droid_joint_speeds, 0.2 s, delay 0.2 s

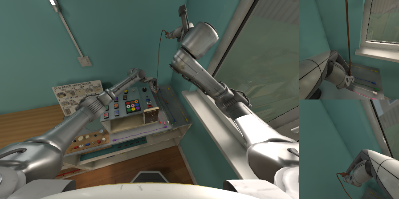R joints 56 32 -34 127 3 -97 122, 679 -99 1481, 72 58 -39, 67 -72 16, 1, tips 16 37 135, 17 61 135, 7 49 69, -11 46 61. L joints 55 19 -43 69 74 -58 11, 723 -53 1073, -33 -40 -85, -78 63 1, 0, tips 16 -37 133, 18 -59 135, 7 -47 74, -10 -44 66. Torso joints 941. Base. Head 0 49. Camera 136 -1 1636, 66 0 -75, 0 -100 0

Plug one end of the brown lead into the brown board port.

[-0.16, -0.08, -0.11, 0.13, -0.24, -0.10, 0.10, 1.00, 0.000, 0.000, 0.000, 0.000, 0.000, 0.000, 0.000, 0.000, 0.000, 0.000, 0.000, 0.000, -0.08, 0.16, 0.04, 0.27, -0.03, -0.06, 0.15, 0.99, 0.000, 0.000, 0.000, 0.000, 0.000, 0.000, 0.000, -0.001, -0.009, 0.000, -0.003, -0.005, 0.000, 0.000, 0.000, 0.00, 0.00, 0.00]
